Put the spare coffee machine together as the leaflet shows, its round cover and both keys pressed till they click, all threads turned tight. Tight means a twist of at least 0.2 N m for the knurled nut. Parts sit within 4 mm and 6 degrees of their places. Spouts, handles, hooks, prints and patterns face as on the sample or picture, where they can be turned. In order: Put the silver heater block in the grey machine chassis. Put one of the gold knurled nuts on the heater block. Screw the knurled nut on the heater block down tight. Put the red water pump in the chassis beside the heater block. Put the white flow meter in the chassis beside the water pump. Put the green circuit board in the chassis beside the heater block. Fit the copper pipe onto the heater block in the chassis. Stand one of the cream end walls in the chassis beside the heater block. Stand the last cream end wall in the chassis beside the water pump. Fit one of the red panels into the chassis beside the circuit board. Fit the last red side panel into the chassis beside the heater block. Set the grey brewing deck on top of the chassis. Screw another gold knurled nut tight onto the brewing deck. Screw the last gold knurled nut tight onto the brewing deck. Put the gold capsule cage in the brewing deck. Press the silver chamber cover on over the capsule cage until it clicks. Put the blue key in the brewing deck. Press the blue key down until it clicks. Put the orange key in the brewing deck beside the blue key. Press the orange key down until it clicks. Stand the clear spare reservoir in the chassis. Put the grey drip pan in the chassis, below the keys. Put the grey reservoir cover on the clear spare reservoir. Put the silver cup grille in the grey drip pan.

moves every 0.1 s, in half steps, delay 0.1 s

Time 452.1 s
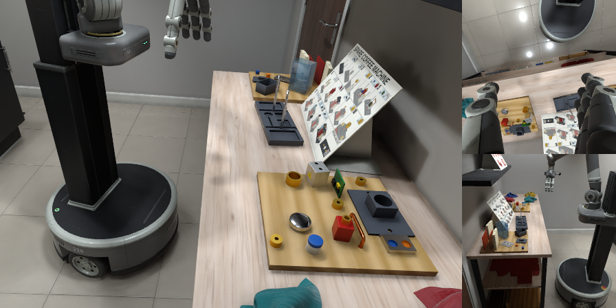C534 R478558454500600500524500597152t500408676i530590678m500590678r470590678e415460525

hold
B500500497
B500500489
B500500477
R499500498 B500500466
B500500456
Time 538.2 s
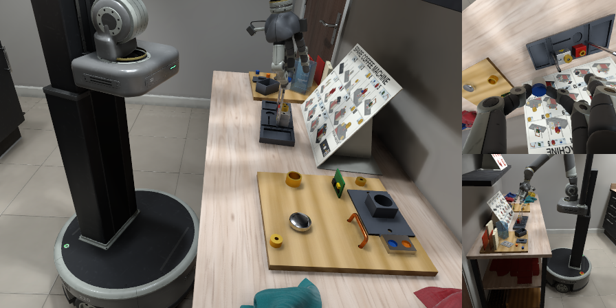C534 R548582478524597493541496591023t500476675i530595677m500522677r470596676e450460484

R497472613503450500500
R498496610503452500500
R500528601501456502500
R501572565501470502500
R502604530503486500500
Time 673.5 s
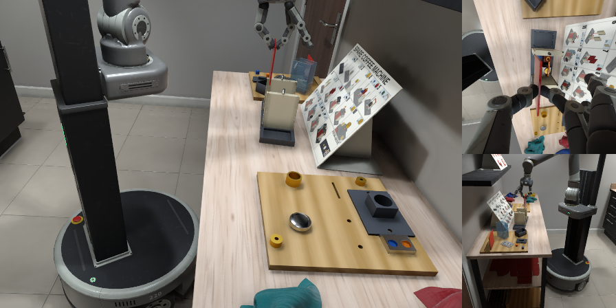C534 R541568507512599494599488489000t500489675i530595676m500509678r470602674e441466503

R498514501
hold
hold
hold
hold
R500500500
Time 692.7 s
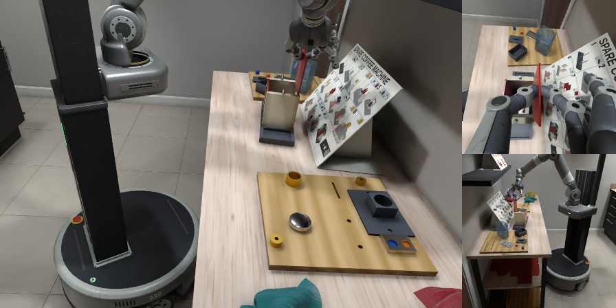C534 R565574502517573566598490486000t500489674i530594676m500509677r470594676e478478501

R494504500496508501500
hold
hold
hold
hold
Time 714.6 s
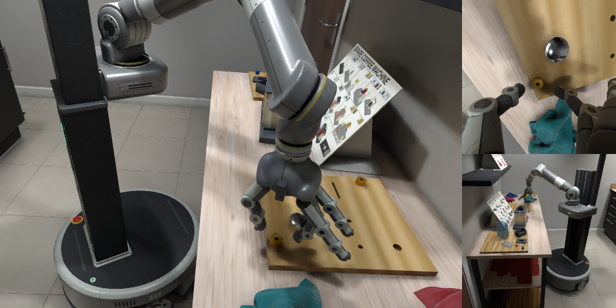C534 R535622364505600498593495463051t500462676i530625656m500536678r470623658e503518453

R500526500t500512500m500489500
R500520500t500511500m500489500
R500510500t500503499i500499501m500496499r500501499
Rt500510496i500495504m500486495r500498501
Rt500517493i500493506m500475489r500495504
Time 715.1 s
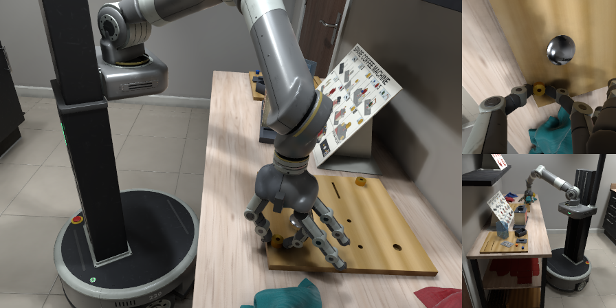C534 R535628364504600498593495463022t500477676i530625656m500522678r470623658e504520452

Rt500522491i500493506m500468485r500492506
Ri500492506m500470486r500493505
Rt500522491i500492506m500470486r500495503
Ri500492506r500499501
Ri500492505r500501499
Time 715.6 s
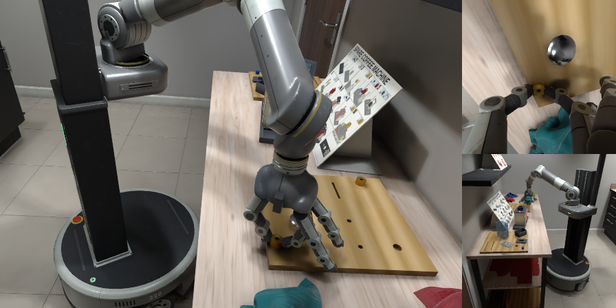C534 R535628364504600498593495463018t500478675i530614665m500519677r470607671e504520452

Ri500492505
Ri500492505
Ri500492505r500503498
Ri500492504
R501498502
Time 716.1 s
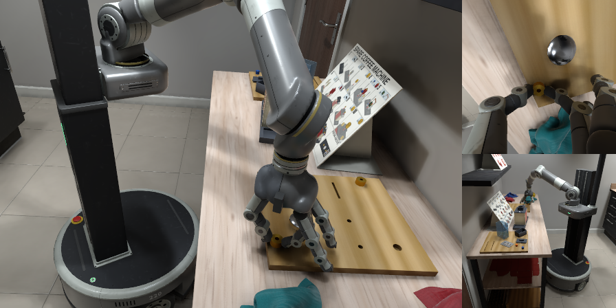C534 R535628364504600498593495463018t500478675i530603672m500519677r470603673e504520452

R502486509500498500500i500496502
R504472520i500496502
R506462550500498500500
R509456577500498500500
R513450597500496500500
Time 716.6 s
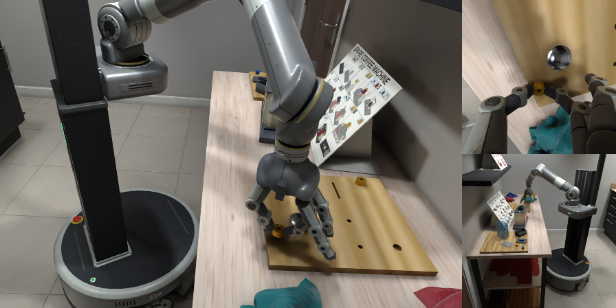C534 R536623370505600498593495464018t500479675i530595676m500519677r470605672e503515457

R512448606501494502500e492436589
R512446609501494502500
R513448610501494502500
R515448612501496502500
R513448610501496502500
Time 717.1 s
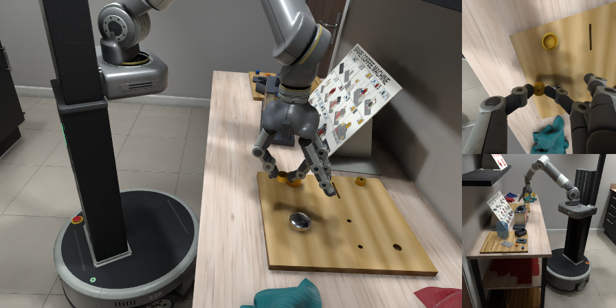C534 R540609399506600498595494469018t500479675i530594677m500519677r470605672e499496481

R515450612503494503500
R515450612503494503500e459462575
R514454614501494502500
R514456614
R514458614501496502500
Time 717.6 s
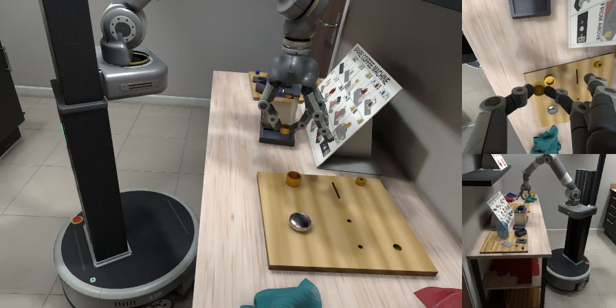C534 R544595430505600498596494474018t500479675i530594677m500519677r470605672e486483503

R516462616501494502500
R516464616501494502500
R514466617501494502500
R516468616501494502500e456486538
R517472618501494502500
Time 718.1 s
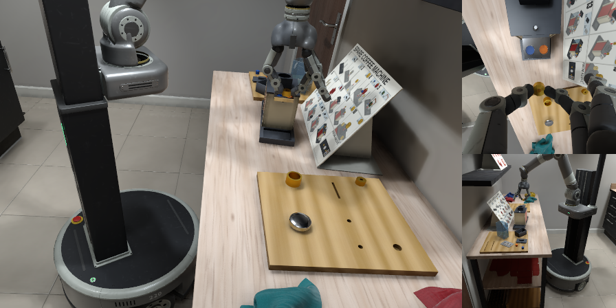C534 R547585463505600499598494479018t500479675i530594677m500519677r470605672e470475515

R515474619501494502500
R514474617501494502500
R516474616501494502500
R517478618500494500500
R515490619500494500500
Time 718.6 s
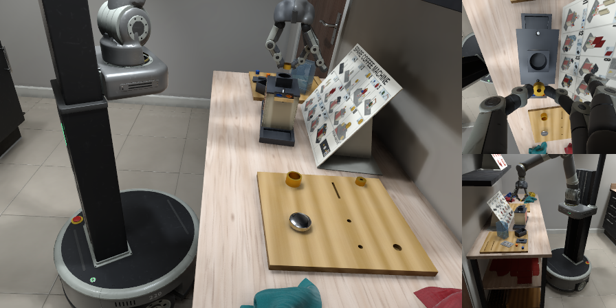C534 R552577496505600499599495484018t500479675i530594677m500519677r470605672e460473523

R515506612501494502500e500514543
R510544576e514520544
R506574537502498499500e524522534
R502568509
R500544497
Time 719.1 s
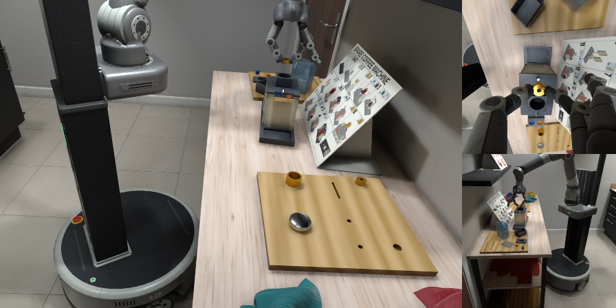C534 R555584520504600499599496488018t500479675i530594677m500519677r470605672e461477534

R497522497
hold
hold
hold
hold
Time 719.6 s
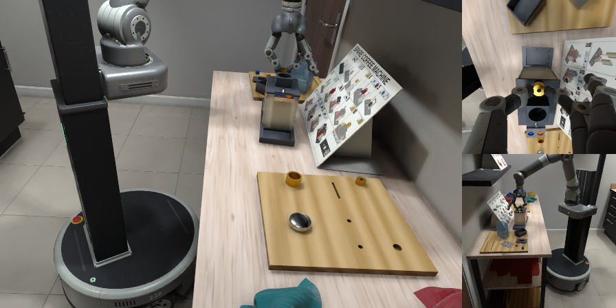C534 R555590520505600499599495488018t500479675i530594677m500519677r470605672e463479535

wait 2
R502502499
R502508499
R499510498
R499510498
R499510498
R500512500
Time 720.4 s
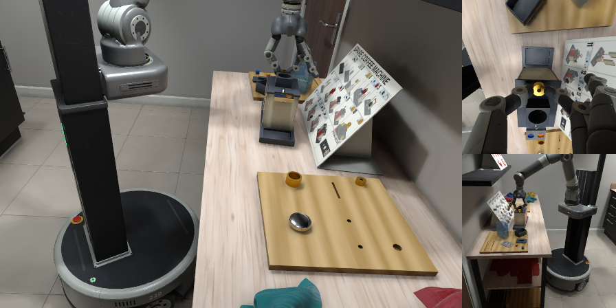C534 R555592520505600499599495488018t500479675i530594677m500519677r470605672e464479536

R500510500
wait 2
Rt500514495m500479492r500502499
Rt500503499m500495499r500501500
Rt500499500m500501500
Rt500498500m500501500
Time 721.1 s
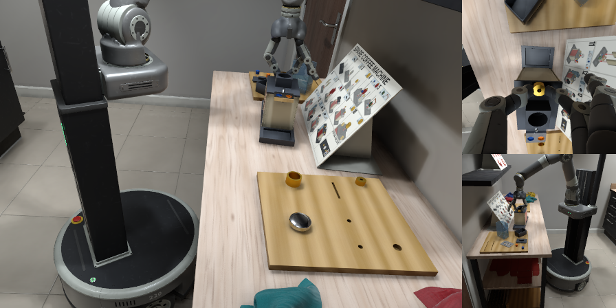C534 R555594520505600499599495488019t500478675i530594677m500521677r470606672e465479536

hold
hold
R503500500500500503500i500502499r500502499
R503500500501500507500
R506500500502500509500
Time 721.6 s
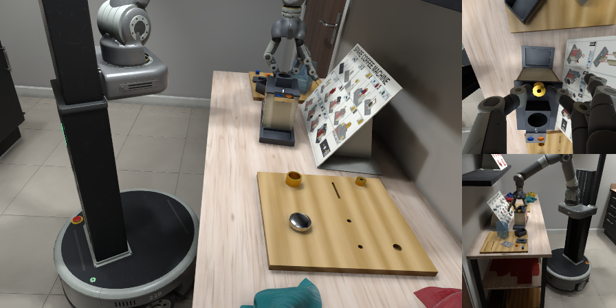C534 R555594520503600499599497488023t500476675i530595676m500522677r470605672e466480536

hold
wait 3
Rt500502499
hold
hold
R510500484
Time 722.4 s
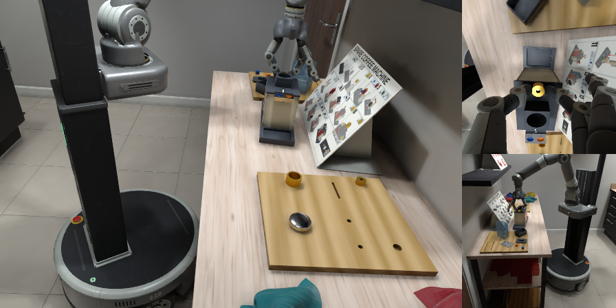C534 R555594520500600500599500488023t500475675i530596676m500521677r470607671e468481537

R519500476
R520500504t500504499
R513498539t500507498
R487500543t500509498
R466502519t500510497
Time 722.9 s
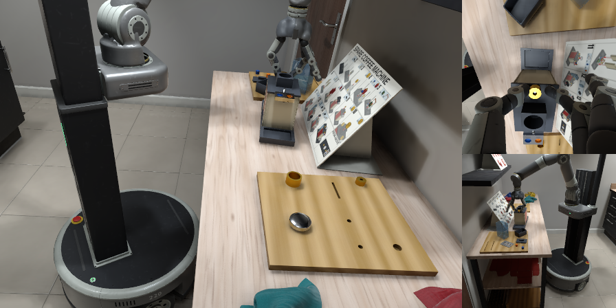C534 R557594523500600500599500488027t500471676i530596676m500521677r470607671e470482537

R468500475t500505499i500505497r500503498
R487498448t500499500i500515492m500501500r500509493e500494487
R515502456t500497502e521510497
R535500486m500493498r500507495
R532500525t500497501i500508494m500498500r500507495
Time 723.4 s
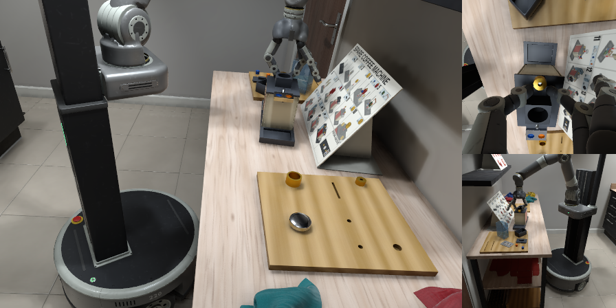C534 R555594516501600500599499488024t500477675i530609669m500524678r470614666e468481536

R515500551i500508494r500506496
R488502550500500500500m500501501
R466502519t500507498m500501500
R466500473t500503499i500504497r500503498
R487498448t500501500i500505496r500504496
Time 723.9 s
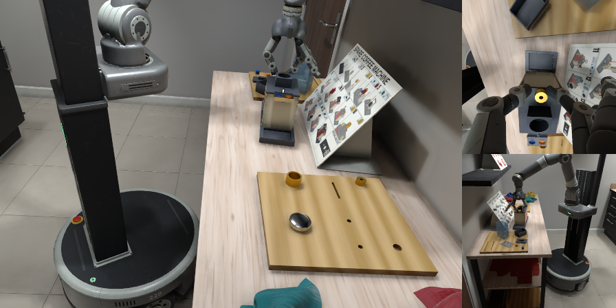C534 R553594523500600500599500488028t500474676i530617663m500525678r470619662e467481538

R516502457
R537500484m500493499
R532500525i500502498m500498500r500502498
R513500552i500502498r500502499
R487502549m500501500
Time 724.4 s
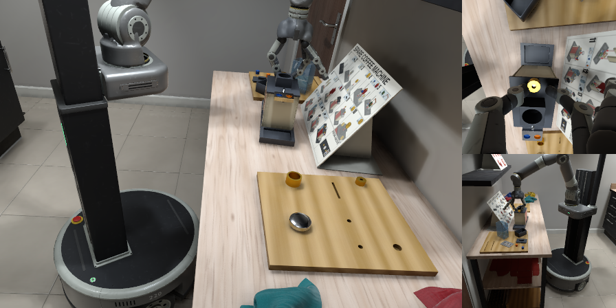C534 R557594519499600500599501488031t500469677i530622659m500523678r470623658e471482536

R468502517t500507498
R466498473t500503499e478484490
R487498448t500501500
R517502459m500495499
R537500484i500501500m500493498
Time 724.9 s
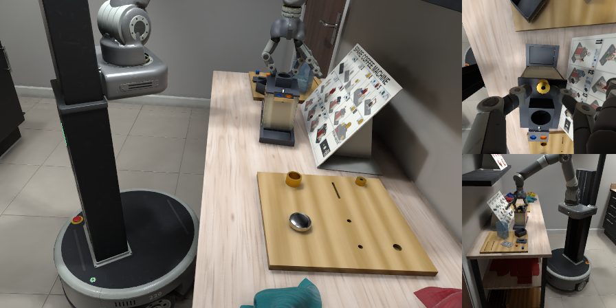C534 R553594517500600500599500488030t500474676i530624658m500527679r470624658e466480536

R532500525m500498500r500500499
R513502552
R487502549r500501499
R468500517t500507498
R466498473t500503499
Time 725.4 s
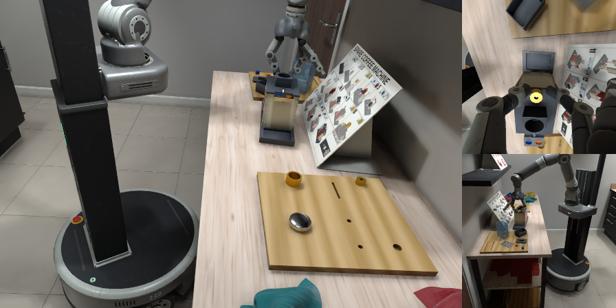C534 R555595524500600500599500488028t500472676i530625657m500524678r470625657e469482538

R487498448
R516502457
R535502486m500494498
R532500525m500498499
R513500549e502514527
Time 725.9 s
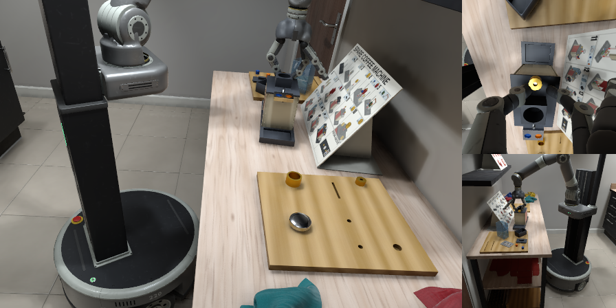C534 R557594517499600500599501488029t500472676i530624657m500524678r470625657e470482535

R488502547
R468502517t500507498
R468498475t500503499
R485498449t500501500
R516502457
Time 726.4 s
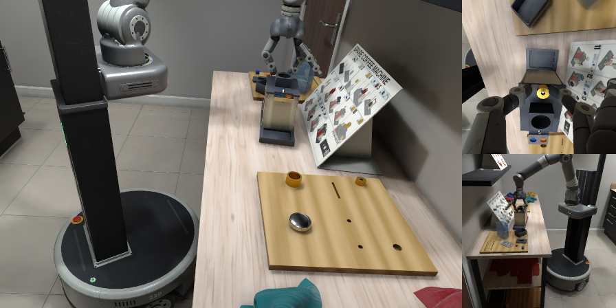C534 R553594520500600500599500489031t500474675i530624657m500529679r470625657e466480537

R537500484m500494499
R532500525m500498500
R512500550
R488502547
R468502517t500507498
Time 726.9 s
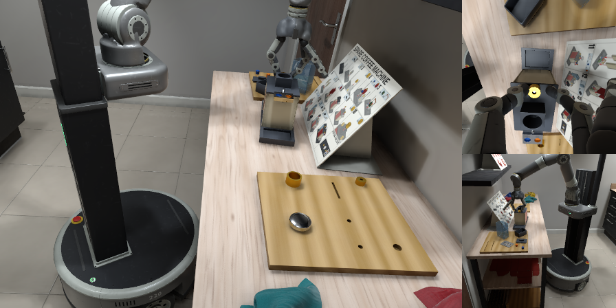C534 R557594523499600500599501488030t500470677i530624657m500523678r470625657e470483538

R466498473t500503499
R485498449t500501500
R516502457
R537500484m500494498
R532500525e522522523
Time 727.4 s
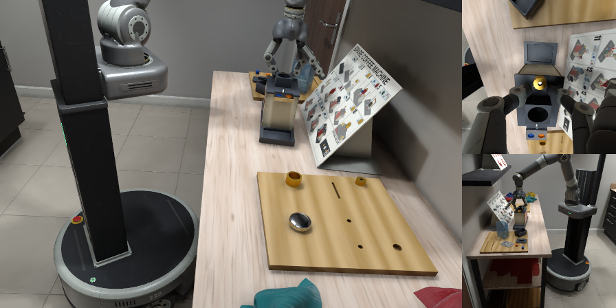C534 R555594516500600500599500488027t500474676i530624657m500524678r470625657e468480535

R512502550m500499500
R487502549m500501500
R468500517t500507498
R468498475t500503499
R487498451
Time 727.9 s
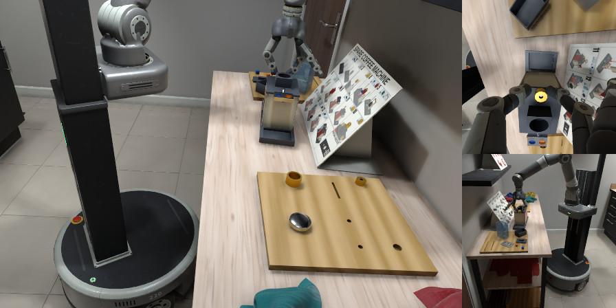C534 R553594523500600500599500488029t500474676i530624657m500526678r470625657e467481538

R516502457m500495499
R535500483m500493499
R534500524m500497500
R515502551m500499500
R487502546
